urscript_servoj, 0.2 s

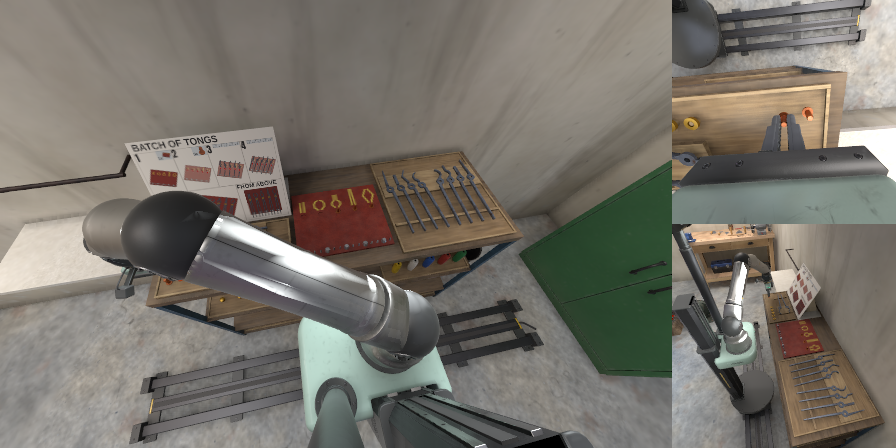R joints -69 49 -7 79 6 52 60, 304 557 47, 0 0 -100, 0 100 0, 9. Torso joints 508. Base. Camera 0 137 685, 52 -10 -85, -19 -98 0
servoj([-1.1981, 0.8485, -0.1146, 1.3863, 0.1116, 0.9140, 1.0556])
rq_move(235)
set_torso([0.508])
set_base([0.000, 0.000, 0.0000])

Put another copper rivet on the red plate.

servoj([-1.1799, 0.7682, -0.1182, 1.4379, 0.1042, 0.9438, 1.0354])
rq_move(255)
